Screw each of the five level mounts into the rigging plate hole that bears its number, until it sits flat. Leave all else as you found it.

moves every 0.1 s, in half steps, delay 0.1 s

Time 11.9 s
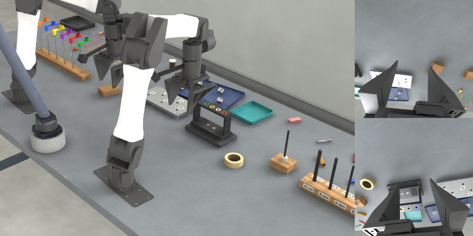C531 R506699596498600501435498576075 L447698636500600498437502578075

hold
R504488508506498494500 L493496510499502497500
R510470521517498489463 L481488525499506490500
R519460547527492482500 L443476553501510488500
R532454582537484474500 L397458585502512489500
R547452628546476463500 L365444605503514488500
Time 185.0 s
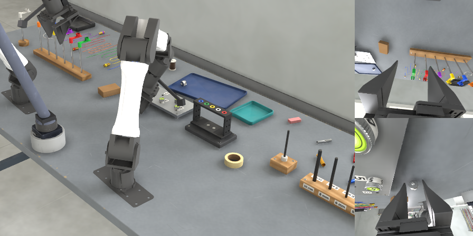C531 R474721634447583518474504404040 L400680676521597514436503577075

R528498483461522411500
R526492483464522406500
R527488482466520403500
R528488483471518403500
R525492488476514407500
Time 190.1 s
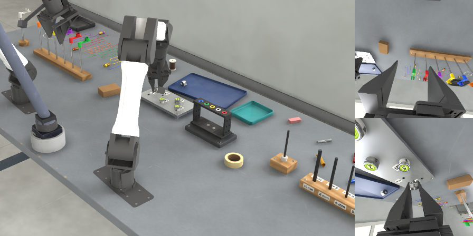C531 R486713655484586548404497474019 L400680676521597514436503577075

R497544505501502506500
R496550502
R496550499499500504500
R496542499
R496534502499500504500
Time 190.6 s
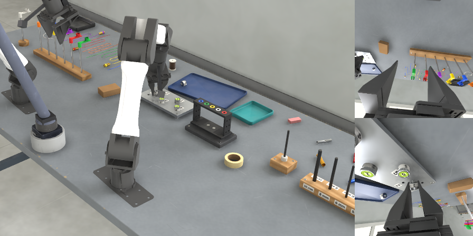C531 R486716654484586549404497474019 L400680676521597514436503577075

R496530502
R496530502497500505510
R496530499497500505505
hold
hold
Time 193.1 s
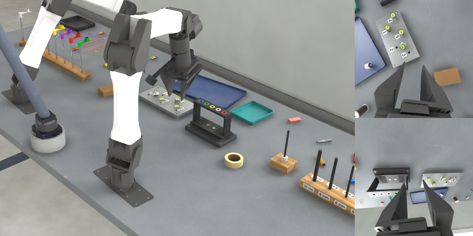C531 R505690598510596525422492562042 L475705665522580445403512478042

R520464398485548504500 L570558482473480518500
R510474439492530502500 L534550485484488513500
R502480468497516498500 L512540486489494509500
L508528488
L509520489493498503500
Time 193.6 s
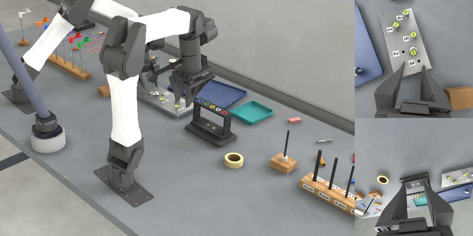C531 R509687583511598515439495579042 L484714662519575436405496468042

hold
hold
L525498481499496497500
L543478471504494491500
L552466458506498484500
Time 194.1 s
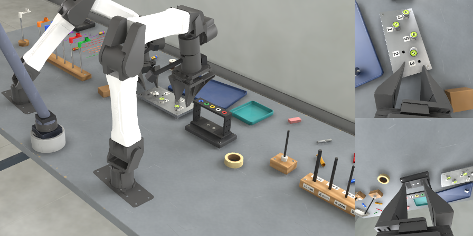C531 R509686583512598515440495580042 L484715661519574436406495467042

L552462451506502484500
L538486461502502489500
L526514476498500499500
L519526493497498501500
L516534501496496502500
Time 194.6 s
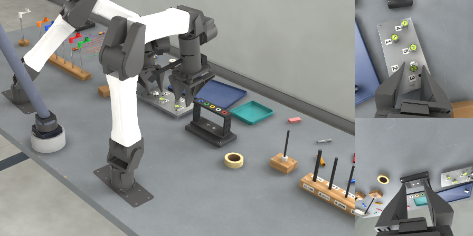C531 R509686583512598515440495580042 L488715654518575436405496469042

L514536500
L513532502496496502500
L514522500497498501500
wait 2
L513522502499498502472
hold
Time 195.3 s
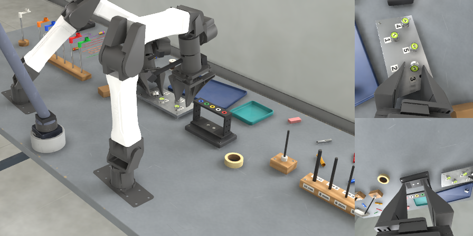C531 R509686583512598515440495580042 L489718654517574435405494469042

hold
hold
hold
L512520501500498500500
hold
hold
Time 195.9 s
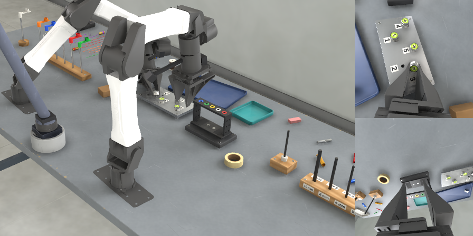C531 R509686583512598515440495580042 L489718654517574435405494469019

L512516503501498498492
L516494506503498492500
L517472507507498490500
L510472514517496497500
L499478519528492509500
L484484528547488524500
L469488535565482536500
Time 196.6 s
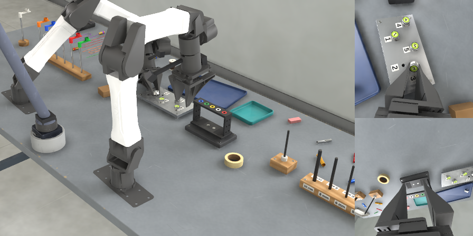C531 R509686583512598515440495580042 L488718655516576438406493467019

L458486534578478542500
L452484533586472543500
L452480528586470536500
L453480524583470531500
L466486518567474518500
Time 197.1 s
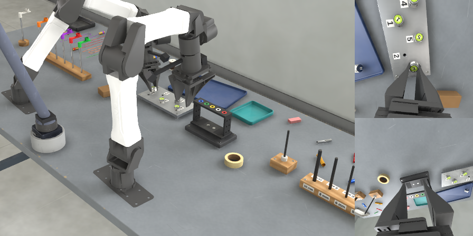C531 R509686583512598515440495580042 L484716658505597475411493455019

L477494513550480512500
L481516511531486511500
L484532509518490512500
L488530507511494509500
hold
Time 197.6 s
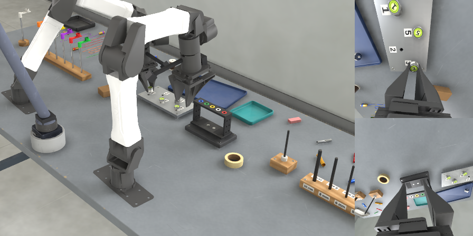C531 R509686583512598515440495580042 L481717658499600498415498447019

L493524500
L494524498503498507500
L494522498
hold
L493522496501500506500
L491520492497510505500
L488518485492520504500
L487524484491522506500
L487532484492520509500
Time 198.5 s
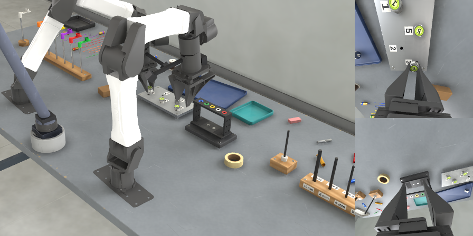C531 R509686583512598515440495580042 L481717659498600499415498448019

L486538486
L487540487493510510500
L491534492
L491534492494506508500
L489540491
L488546489495506511500
L487550491494506513500
L485556490
L484558492493506514500
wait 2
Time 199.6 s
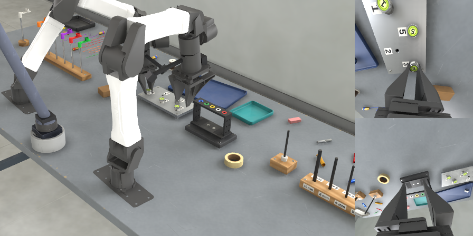C531 R509686583512598515440495580042 L480719658496600497412495454019

L474546495491548511500
L466536497487592508500
L463534497483634508500
L462532496483660508500
L462534499483676508500
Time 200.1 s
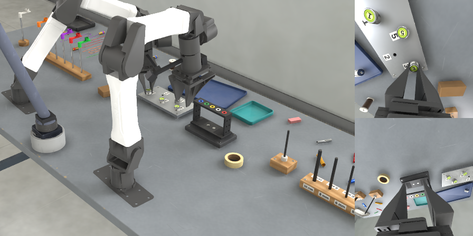C531 R509686583512598515440495580042 L480719658497600495401497484019

L464536500484682506500
L471538507485686504500
L479542510489688502500
L484544516492690502500
L491544518494690498500
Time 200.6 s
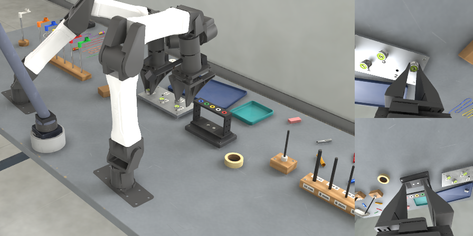C531 R509686583512598515440495580042 L480718658497600494431502572019

L499532516497690493500
L504524515499688490500
L512520518503688495500
L519520522507688497500
L527520521508688496500
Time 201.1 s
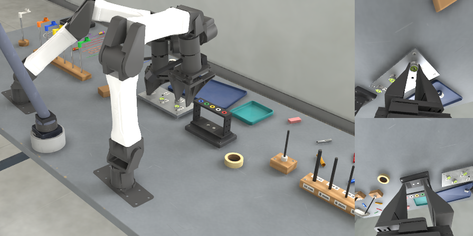C531 R509686583512598515440495580042 L480718658498600494526506596019

L533520515509690494500
L538518511508690491500
L539518507506692492500
L537516503504692491500
L533514501501684491500
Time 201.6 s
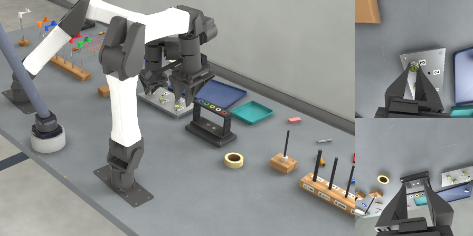C531 R509686583512598515440495580042 L480719658494600498596507529019

L524512507498644492500
L513510513502598494521
L510510514502560494500
L509506511
hold
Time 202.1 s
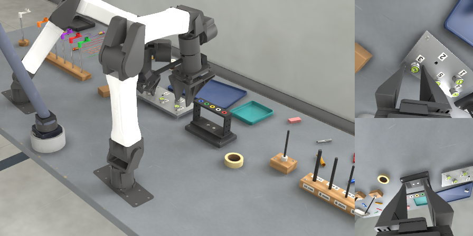C531 R509686583512598515440495580042 L479720659493600501593507463040

L508504506501504496500
L489512498499460504500
L469520489501414513500
L463520487506368516500
L467518488508338517500
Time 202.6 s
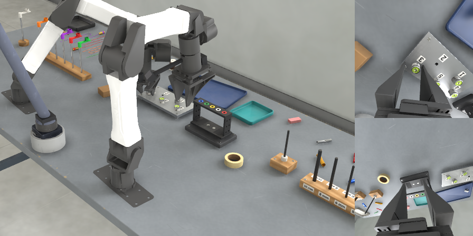C531 R509686583512598515440495580042 L479720659492600500596507474040

L473516489511320517500
L479514488510312514500
L482514491509308511500
L486514496510306507500
L492514504512304503500
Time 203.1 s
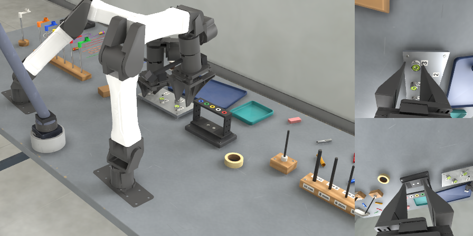C531 R509686583512598515440495580042 L480719657494600496577507564040

L501514503515304503500
L501512498517306504500
L502508497517306507500
L503494495514306507500
L511482498511306505500
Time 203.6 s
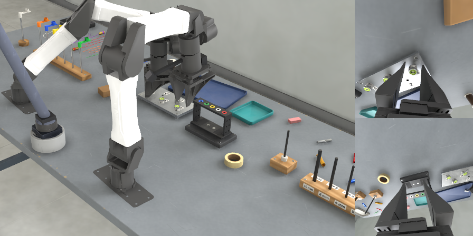C531 R509686583512598515440495580042 L479719658496600498481501598040

L527480499504304501500
L540482501501302496500
L539482502501302496500
L540484505502302494500
L538486504502302494500
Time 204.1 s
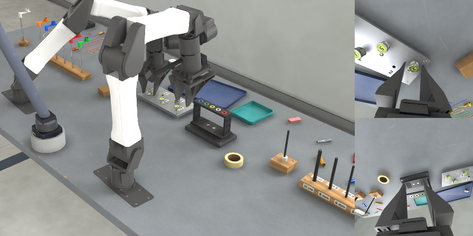C531 R509686583512598515440495580042 L480719659495600497405496531040

L531488504503310495500
L519488496502350497500
L508488488502398497500
L507488486499440494500
L510486485
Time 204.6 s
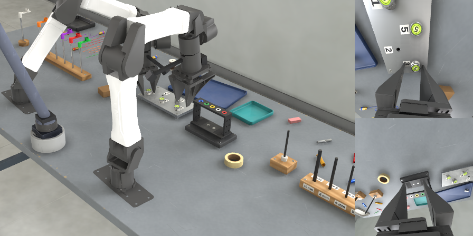C531 R509686583512598515440495580042 L480720659494600497415493447040

L513486484498484492500
hold
hold
L513486487498498492500
hold
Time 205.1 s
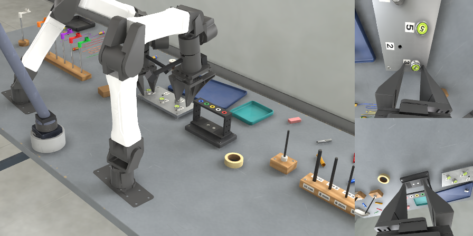C531 R509686583512598515440495580042 L479720659493600497420493440040

L513484484498500492500
L514482483499502490500
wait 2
L513484487498500492500
L511486491
L512484493
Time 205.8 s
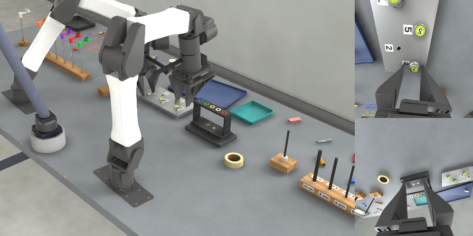C531 R509686583512598515440495580042 L480720658494600497420493441040

L513482492
hold
L513482492499500490500
hold
hold
L511484491497502491500
L509486489494506491500
L509484489
L508482491
L508482491497506491500
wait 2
L506478494497504493500
